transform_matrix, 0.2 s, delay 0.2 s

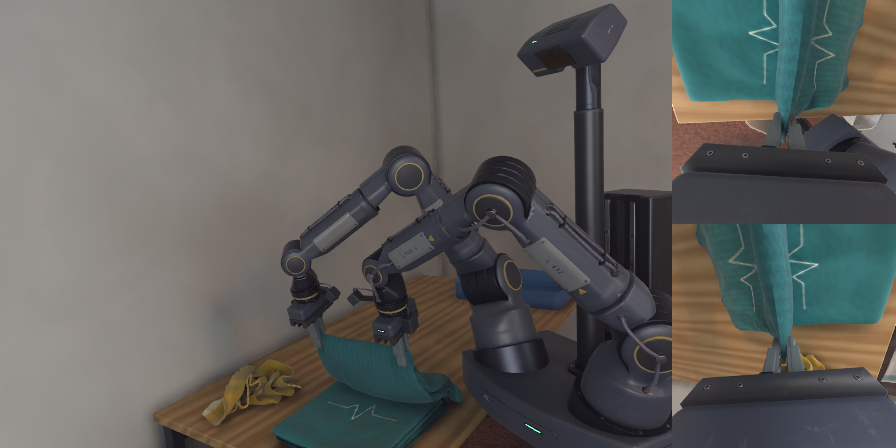R 434 -371 943, -22 -13 -97, 82 51 -26, 7. L 313 -177 942, -22 -14 -97, -82 -51 26, 7. Base. Camera 811 780 1404, -35 -92 -15, -93 37 -8
right matrix: -0.524 0.823 -0.219 0.434 0.852 0.506 -0.134 -0.371 0.001 -0.256 -0.967 0.943; gripper: 0.007
left matrix: 0.525 -0.823 -0.217 0.313 -0.851 -0.506 -0.139 -0.177 0.004 0.257 -0.966 0.942; gripper: 0.007
base: 0.000 0.000 0.000

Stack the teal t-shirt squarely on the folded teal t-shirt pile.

right matrix: -0.523 0.806 -0.276 0.462 0.852 0.494 -0.174 -0.353 -0.004 -0.327 -0.945 0.928; gripper: 0.004
left matrix: 0.532 -0.802 -0.272 0.341 -0.847 -0.503 -0.173 -0.159 0.002 0.322 -0.947 0.927; gripper: 0.006
